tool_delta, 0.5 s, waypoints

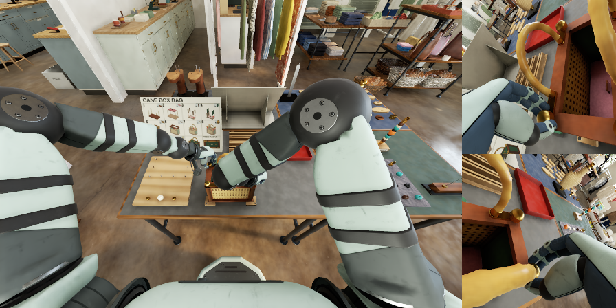R 89 534 294, 0 100 0, 79 0 61, 16, tips 11 26 104, 20 54 105, 5 54 105, -8 35 48. L -92 536 382, 0 100 0, -68 0 -74, 14, tips 14 -27 104, 20 -53 105, 4 -55 105, -8 -34 49. Base. Head 0 50. Camera 681, 0 77 64, 100 0 0

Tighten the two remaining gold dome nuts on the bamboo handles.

R498501501500499399504t501498500i500502500m500502500r500500500 L502499500499500398502t500500500i500499500m500499500r500500501 B500500500 E501500
